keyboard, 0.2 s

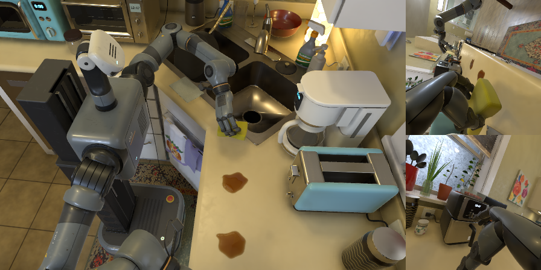R 52 699 80, 59 80 -11, 57 -50 -65, 96, tips 17 -13 122, 29 106 123, 6 107 125, -18 107 121. L 114 820 666, 51 84 -20, 20 11 97, 48, tips 16 -12 124, 26 -77 125, 6 -75 125, -14 -67 121. Camera 1824, 0 79 61, 100 0 0

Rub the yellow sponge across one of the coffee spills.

R> a1 s3 j1 L> d6 f13 s42 e6 x15
